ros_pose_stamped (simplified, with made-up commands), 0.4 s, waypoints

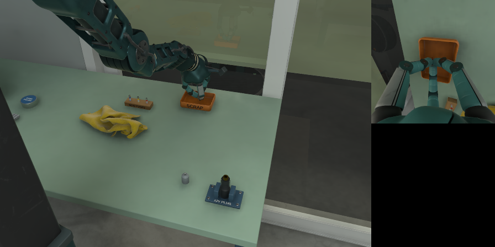R 633 28 35, 26 1 -97, -93 26 -25, 2, tips 0 -10 152, 6 4 153, -9 5 152. Base. Camera -250 -445 708, 67 40 -62, 50 -87 -3
pose: {position: {x: 0.6331, y: 0.0283, z: 0.0353}, orientation: {x: -0.602, y: 0.788, z: -0.074, w: 0.107}}
gripper: {position: 0.0022}
thumb: {thumb_x: 0.0000, thumb_y: -0.0103, thumb_z: 0.1518}
index: {index_x: 0.0064, index_y: 0.0037, index_z: 0.1526}
middle: {middle_x: -0.0090, middle_y: 0.0052, middle_z: 0.1520}
base: {forward: 0.0000, left: 0.0000, turn_left: 0.000}

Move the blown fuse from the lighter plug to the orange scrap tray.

pose: {position: {x: 0.6328, y: 0.0284, z: 0.0368}, orientation: {x: -0.609, y: 0.782, z: -0.073, w: 0.107}}
gripper: {position: 0.0080}
thumb: {thumb_x: 0.0000, thumb_y: -0.0129, thumb_z: 0.1518}
index: {index_x: 0.0089, index_y: 0.0050, index_z: 0.1529}
middle: {middle_x: -0.0120, middle_y: 0.0068, middle_z: 0.1524}
base: {forward: 0.0001, left: 0.0000, turn_left: 0.000}
